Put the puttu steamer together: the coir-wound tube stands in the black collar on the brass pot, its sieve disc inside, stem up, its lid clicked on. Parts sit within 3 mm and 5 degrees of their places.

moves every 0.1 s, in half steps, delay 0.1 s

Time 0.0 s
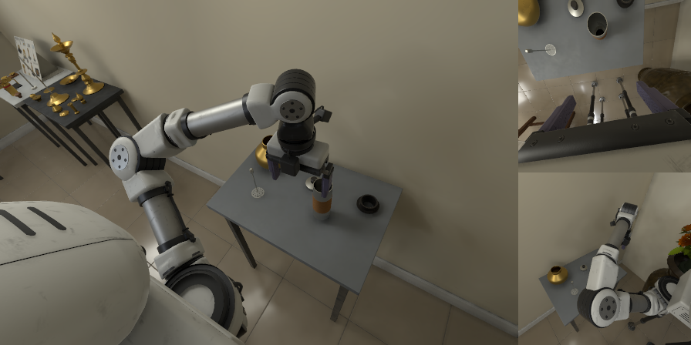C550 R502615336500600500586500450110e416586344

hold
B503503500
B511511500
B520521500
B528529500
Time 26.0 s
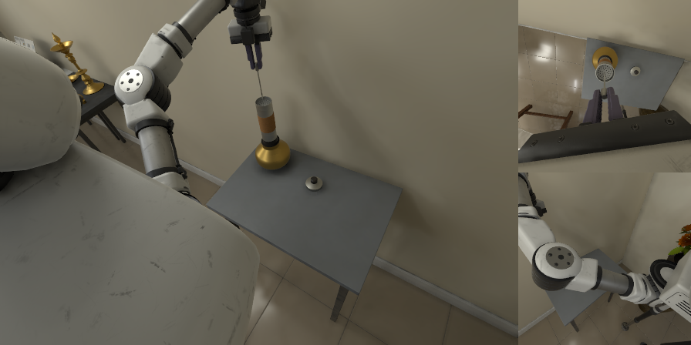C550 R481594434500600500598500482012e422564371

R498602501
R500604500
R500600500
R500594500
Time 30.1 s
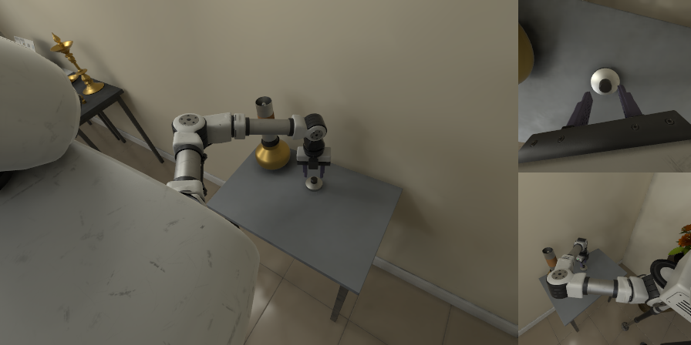C550 R519685397500600500598500482047e432605382

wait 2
R500518500501500502491
R500536500
R502544499500500500500
R500534500
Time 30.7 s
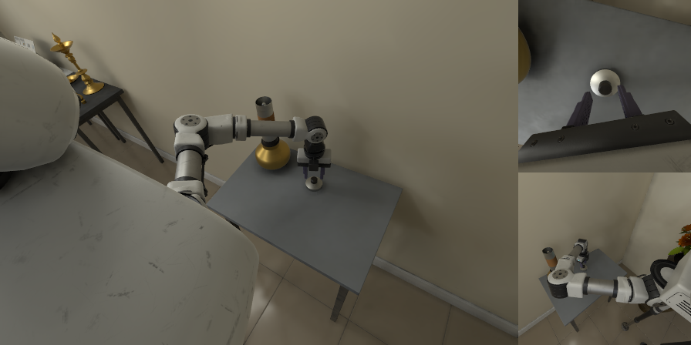C550 R519688397500600500598500482046e433606382

R500518500
R500506500
hold
R500500500500500500463
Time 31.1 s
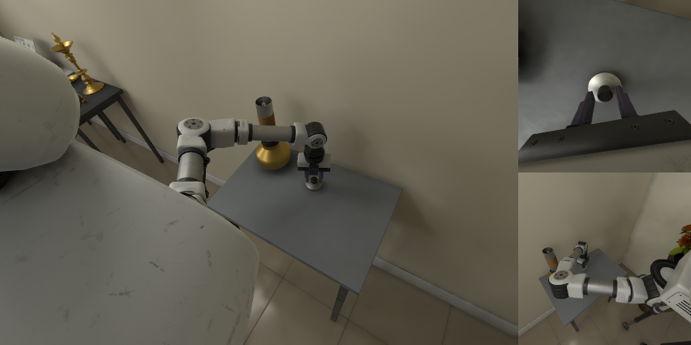C550 R519693397500600500598500482038e433609382

hold
hold
hold
hold
hold
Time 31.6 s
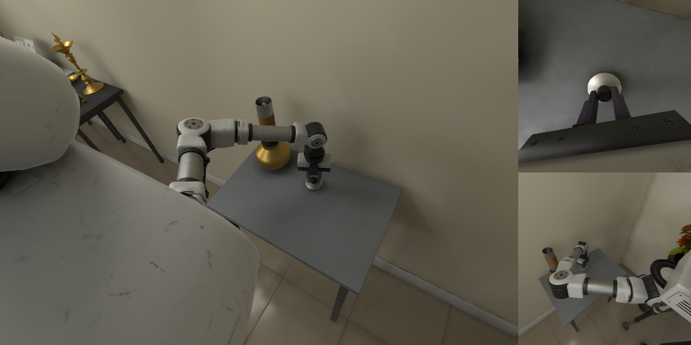C550 R519693397500600500598500482025e433609382

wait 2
R500464500
R500426500
R498394504
R494384505
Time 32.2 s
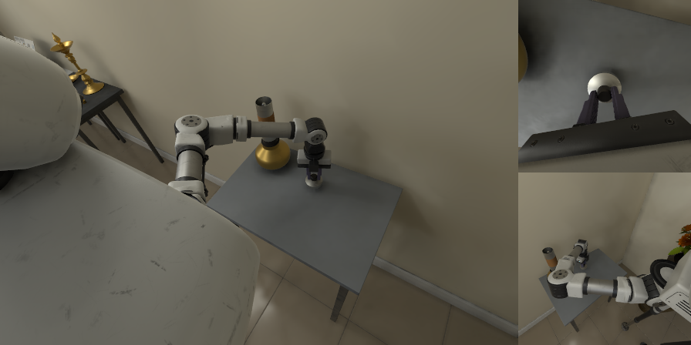C550 R519686397500600500598500482024e432605382

R491378507e482442493
R487380510e484446492
R484382515
R480380520
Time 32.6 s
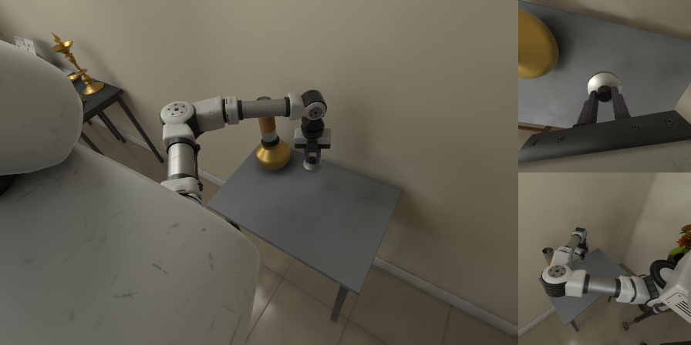C550 R517662398500600500598500482024e429593381

R477384523
R472386526
R464390533
R459392539
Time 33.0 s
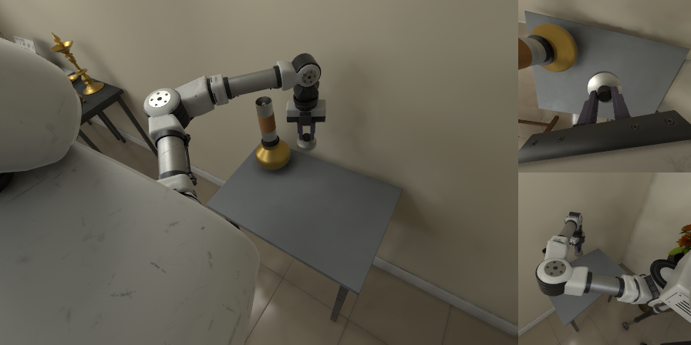C550 R513639403500600500598500482024e425582378

R451398545
R446406552
R437420559
R430432567500500500500
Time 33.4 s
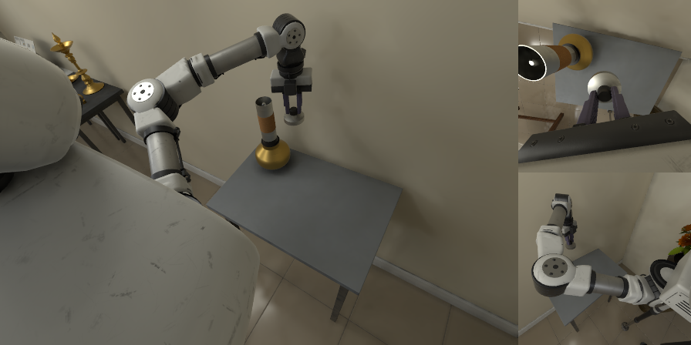C550 R504618412500600500598500482024e422573375

R423450574
R419468578
R427486569
R442500555
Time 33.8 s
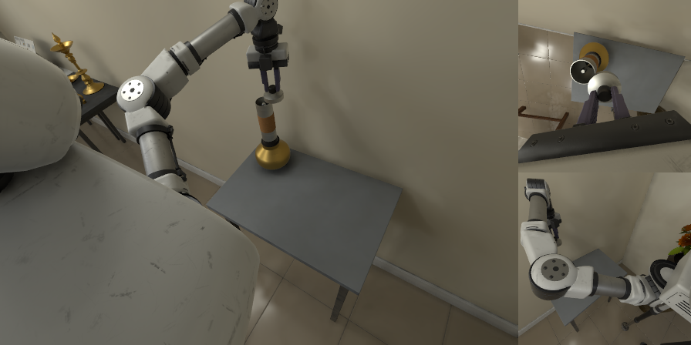C550 R489607426500600500598500482024e419571373

R467504533
R487502513
hold
hold
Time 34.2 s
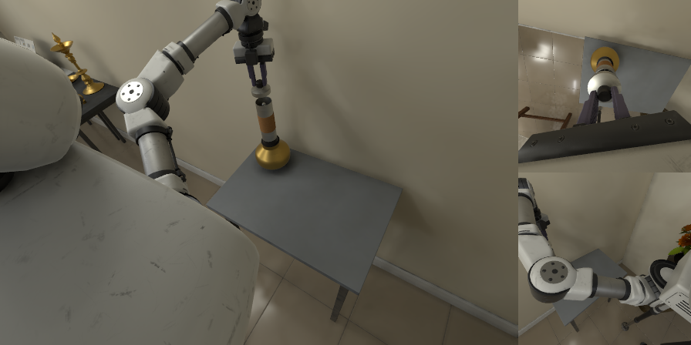C550 R481607434500600500598500482024e418572373

hold
R502524499
R502546499
R502550499
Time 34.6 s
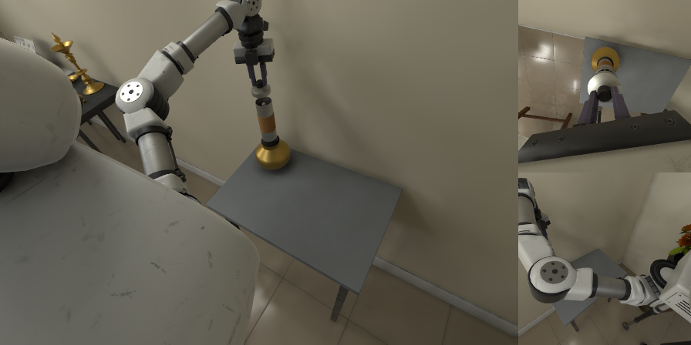C550 R481608434500600501598500482024e417572373

R502538499
R500528500
R500524500
R500522500
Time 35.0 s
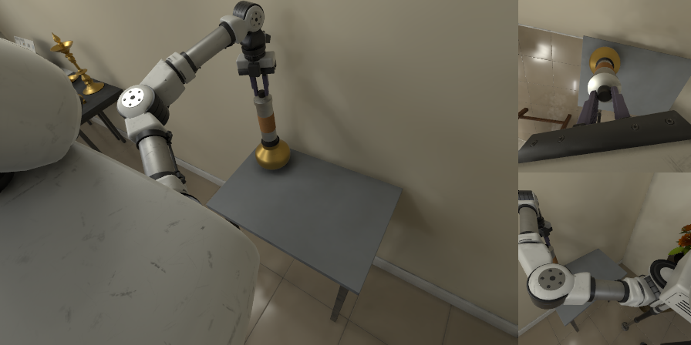C550 R481616434500600500598500482024e415576373

R500518500
R500516500
R498514501
R498502501
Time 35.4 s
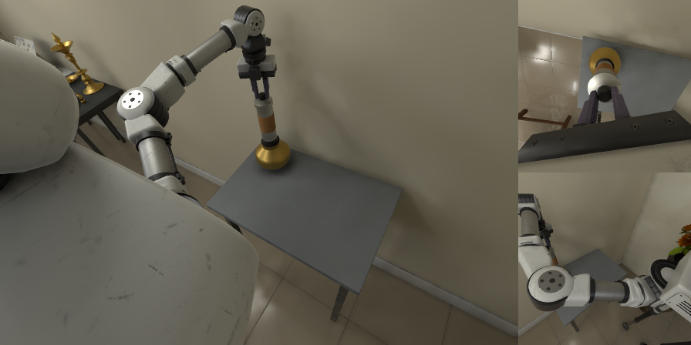C550 R481618434500600501598500482024e415577374

R500492500
R500484500
R500478500
R500482500
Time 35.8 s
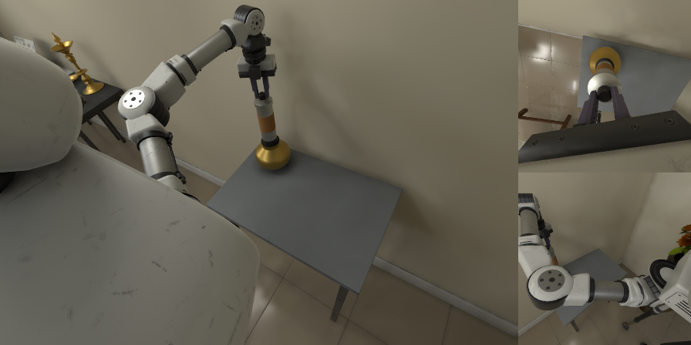C550 R481618434500600500598500482024e415577374

R500492500
hold
hold
hold
R502506499
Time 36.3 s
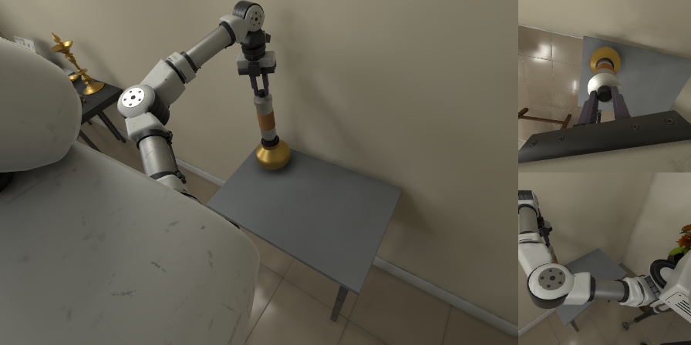C550 R481616434500600500598500482024e416576373

R502514499
R502514499
R500508500500500500516
hold
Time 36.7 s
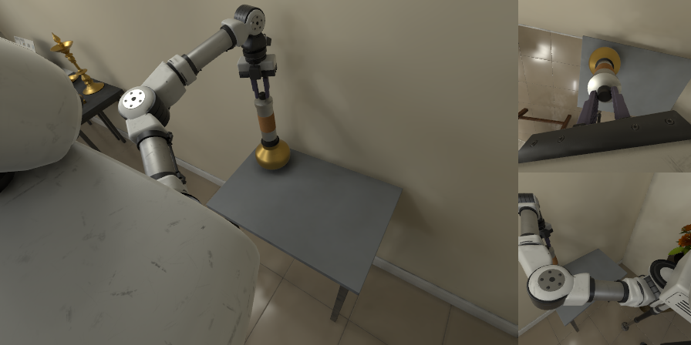C550 R481618434500600500598500482024e415577374

R499500498
hold
R500496500500500500520
R500472500
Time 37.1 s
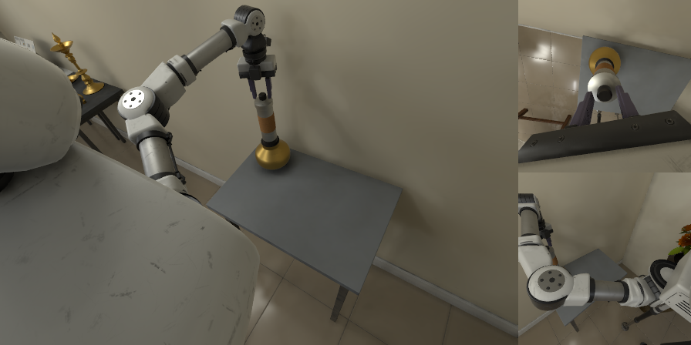C550 R481618434500600500598500482047e415577374

R499444498
R493424488
R484420477
R480432470
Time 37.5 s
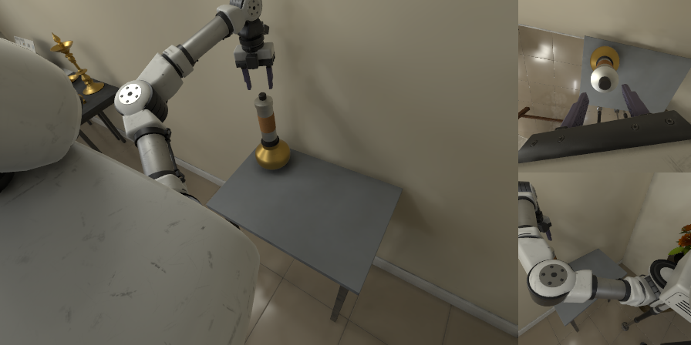C550 R481607432500600501598500482060e416573373

R480452470
R488476481
hold
hold
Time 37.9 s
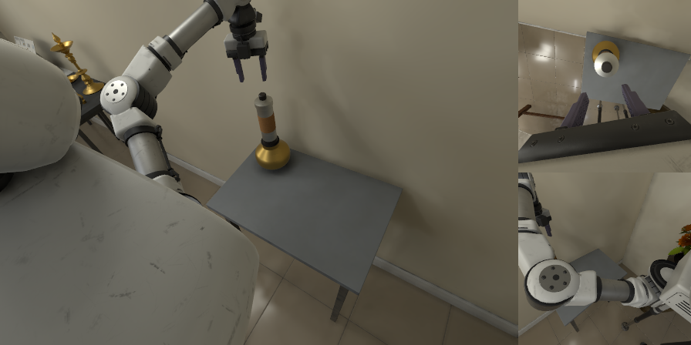C550 R477598427500600501598500482060e413567369

R500502500
hold
hold
hold
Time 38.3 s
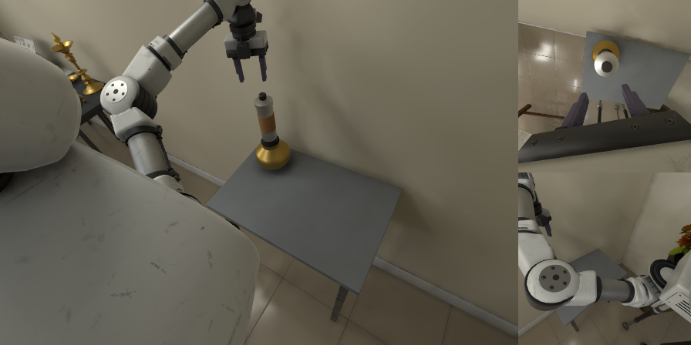C550 R477598427500600501598500482060e413567369

hold
hold
hold
hold
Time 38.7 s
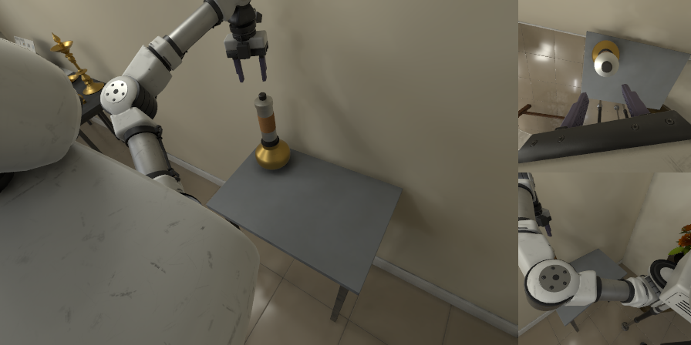C550 R477598427500600500598500482060e413567369

done
